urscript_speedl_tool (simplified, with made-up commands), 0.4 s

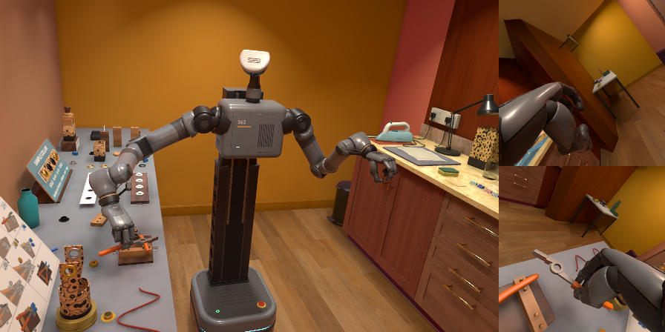R -351 700 1069, 4 100 -2, 68 -4 -73, 6, tips 17 35 123, 24 57 124, 6 56 124, -14 43 56. L 566 501 1311, 26 82 -51, -37 57 73, 14, tips 17 -25 108, 26 -67 109, 6 -43 75, -13 -40 66. Base. Camera 809, 3 34 94, 100 -9 0

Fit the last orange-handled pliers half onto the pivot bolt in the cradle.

right: speedl(in_tool([0.048, -0.085, -0.003, 0.02, 0.02, -0.70]), a=5)
right: rq_move(255)
right: set_thumb([0.000, 0.000, 0.000])
right: set_index([0.000, 0.000, 0.000])
right: set_middle([0.000, 0.000, 0.000])
right: set_ring([0.000, 0.000, 0.000])
left: speedl(in_tool([0.000, 0.000, 0.000, 0.00, 0.00, 0.00]), a=5)
left: rq_move(218)
left: set_thumb([0.000, 0.000, 0.000])
left: set_index([0.000, 0.000, 0.000])
left: set_middle([0.000, 0.000, 0.000])
left: set_ring([0.000, 0.000, 0.000])
set_base([0.000, 0.000, 0.000])
